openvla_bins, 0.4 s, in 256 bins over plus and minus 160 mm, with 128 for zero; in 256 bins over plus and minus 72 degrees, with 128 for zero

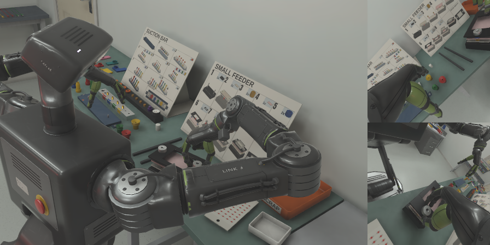R 41 121 1099, -4 86 50, -94 -21 27, 30, tips 15 24 124, 24 69 125, 6 70 125, -10 42 57, -22 41 52. L -274 -70 1297, -4 86 51, -92 16 -36, 96, tips 15 12 123, 21 -106 124, 4 -106 125, -13 -107 122, -28 -104 102. Base. Camera 1563, 5 -86 -50

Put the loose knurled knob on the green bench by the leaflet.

128 128 128 125 183 161 88 128 128 129 128 129 129 128 128 128 128 127 131 128 127 131 128 128 128 128 128 128 255 128 128 128 128 128 128 128 128 128 128 128 128 128 128 128 128 128 128
